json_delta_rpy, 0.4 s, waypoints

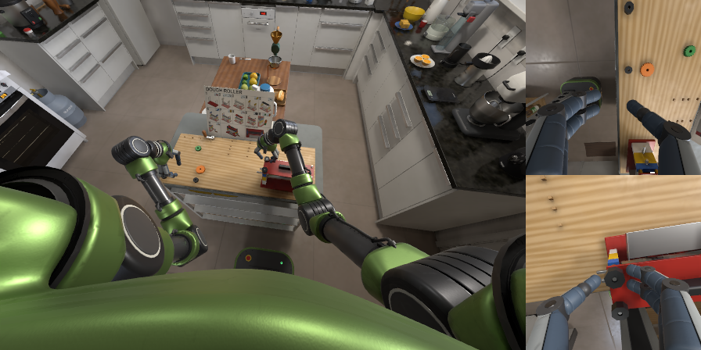R 588 57 1082, 0 0 -100, -10 -100 0, 35, tips 0 -26 145, 12 26 147, -12 26 147. L 430 440 1161, 0 -1 -100, 99 -13 0, 36, tips 0 27 145, 12 -26 146, -12 -26 147. Base. Head 8 62. Camera 98 10 1825, 46 6 -88, 13 -99 0

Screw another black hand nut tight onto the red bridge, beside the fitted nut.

{"right": {"position": {"x": 0.1, "y": 0.3, "z": 0.4}, "rotation": {"roll": 0.4, "pitch": 0.2, "yaw": 15.7}, "thumb": {"thumb_x": 0.0, "thumb_y": -0.6, "thumb_z": 0.5}, "index": {"index_x": 0.0, "index_y": 0.5, "index_z": -0.1}, "middle": {"middle_x": 0.0, "middle_y": 0.3, "middle_z": -0.1}}, "left": {"position": {"x": -0.2, "y": 0.0, "z": 0.1}, "rotation": {"roll": -0.1, "pitch": 0.1, "yaw": -0.1}, "grip": 0.28, "thumb": {"thumb_x": 0.0, "thumb_y": 0.3, "thumb_z": 0.0}, "index": {"index_x": 0.0, "index_y": -0.1, "index_z": -0.1}, "middle": {"middle_x": 0.0, "middle_y": 0.6, "middle_z": -0.6}}, "base": {"forward": 0.2, "left": 0.6, "turn_left": 0.0}, "head": {"pan": 0.2, "tilt": 0.0}}
